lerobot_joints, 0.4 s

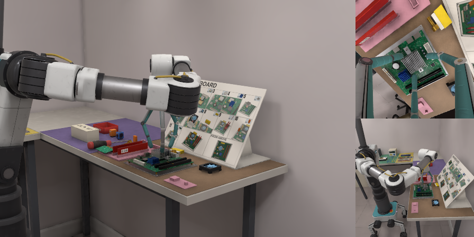R joints 85 46 -74 100 -97 99 -62, 529 -165 58, 0 0 -100, 40 -91 0, 66, tips 0 -39 200, 34 20 200, -34 19 200. Torso joints 267. Base. Camera -541 -1380 510, 67 71 -21, 73 -69 0
{"j1.pos": 84.6, "j2.pos": 46.4, "j3.pos": -74.1, "j4.pos": 100.2, "j5.pos": -97.0, "j6.pos": 98.7, "j7.pos": -61.8, "grip.pos": 38, "thumb_x.pos": 0.0, "thumb_y.pos": -39.2, "thumb_z.pos": 199.7, "index_x.pos": 33.9, "index_y.pos": 19.5, "index_z.pos": 199.6, "middle_x.pos": -34.4, "middle_y.pos": 19.2, "middle_z.pos": 199.8, "t1.pos": 266.8, "forward.pos": 0.0, "left.pos": 0.0, "turn_left.pos": 0.0}

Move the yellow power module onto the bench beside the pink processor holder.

{"j1.pos": 85.3, "j2.pos": 42.3, "j3.pos": -73.2, "j4.pos": 93.2, "j5.pos": -96.1, "j6.pos": 102.0, "j7.pos": -33.9, "grip.pos": 38, "thumb_x.pos": 0.0, "thumb_y.pos": -39.2, "thumb_z.pos": 199.7, "index_x.pos": 33.5, "index_y.pos": 19.3, "index_z.pos": 199.4, "middle_x.pos": -34.2, "middle_y.pos": 19.2, "middle_z.pos": 199.9, "t1.pos": 266.8, "forward.pos": 0.0, "left.pos": 0.0, "turn_left.pos": 0.0}
